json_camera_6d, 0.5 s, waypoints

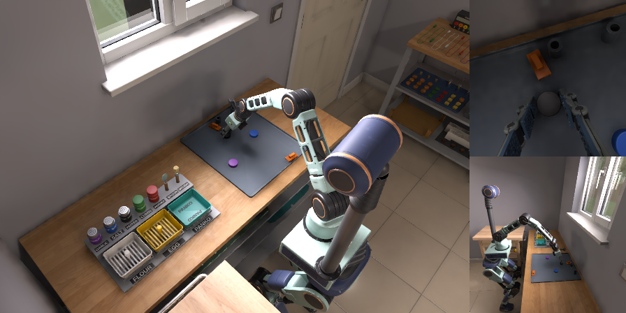R -40 -123 1859, -35 34 87, 70 -52 49, 43. Base. Camera 1364, 4 -65 -76
{"arm": {"position": [-0.040, -0.123, 1.859], "rotation": [-0.621, -0.782, 0.054, 0.700, -0.522, 0.487], "gripper": 0.043}, "base": [0.000, 0.000, 0.000]}

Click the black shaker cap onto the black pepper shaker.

{"arm": {"position": [-0.040, -0.136, 1.839], "rotation": [-0.621, -0.782, 0.055, 0.700, -0.522, 0.487], "gripper": 0.034}, "base": [0.000, 0.000, 0.000]}
